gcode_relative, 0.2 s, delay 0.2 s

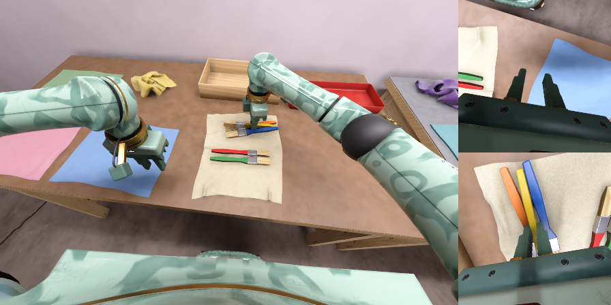R 589 -60 24, -1 -1 -100, -99 -14 1, 10. L 363 214 96, 1 1 -100, 2 100 1, 31. Base. Camera 168 4 481, 54 3 -84, 6 -100 0

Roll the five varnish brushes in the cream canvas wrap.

T1 G91 G1 X-1.1 Y-6.7 Z19.0 A0.0 B0.0 C0.0 S7.1
